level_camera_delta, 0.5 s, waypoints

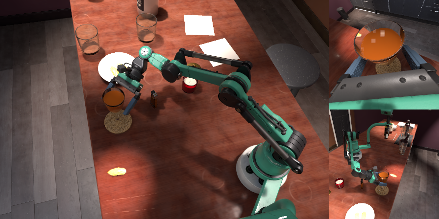R -104 704 445, -50 53 -68, -81 0 59, 76. Camera 810, 5 85 52, 100 -6 0

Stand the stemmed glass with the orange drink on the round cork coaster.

R534472547506500496500
